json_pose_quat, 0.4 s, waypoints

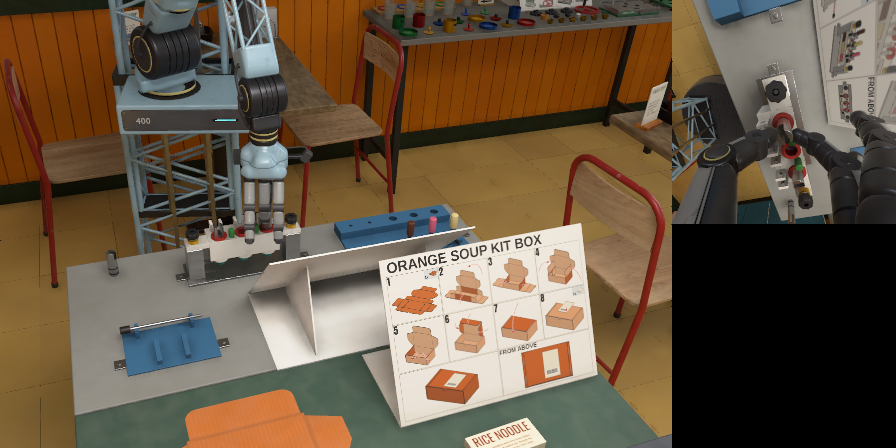R 489 244 946, -1 0 -100, 100 -5 -1, 15, tips 0 -20 175, 30 94 176, 0 19 177, -30 103 173. Base. Camera 1815 248 1786, -83 10 -55, 9 99 3
{"arm": {"position": [0.489, 0.244, 0.946], "rotation": [0.002, -0.723, -0.691, 0.002], "gripper": 0.015, "thumb": [0.000, -0.020, 0.175], "index": [0.030, 0.094, 0.176], "middle": [0.000, 0.019, 0.177], "ring": [-0.030, 0.103, 0.173]}, "base": [0.000, 0.000, 0.000]}

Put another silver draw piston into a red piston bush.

{"arm": {"position": [0.488, 0.243, 0.942], "gripper": 0.000, "thumb": [0.000, -0.009, 0.171], "index": [0.030, 0.095, 0.176], "middle": [0.000, 0.000, 0.171], "ring": [-0.030, 0.109, 0.169]}}
